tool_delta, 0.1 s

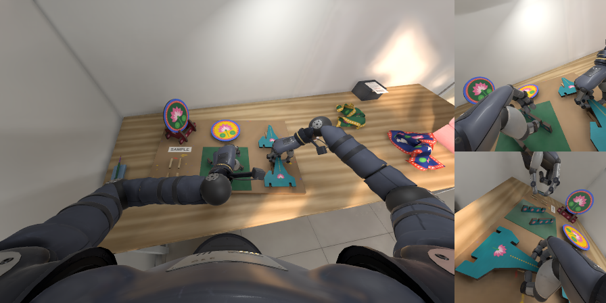R 222 585 352, -5 98 -17, -100 -4 7, 13, tips 17 26 106, 18 63 107, 6 44 66, -10 42 59, -22 41 54. L 36 478 297, 33 88 33, 15 30 -94, 22, tips 15 -28 124, 24 -65 125, 6 -65 125, -10 -40 66, -22 -39 60. Camera 616, 0 82 58, 100 0 0

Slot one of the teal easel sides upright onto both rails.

R509500480498473499497t500502499i501497498m500500500r501500500l500500500 L526511521472512488499t500500500m500501500r499500500l501500500
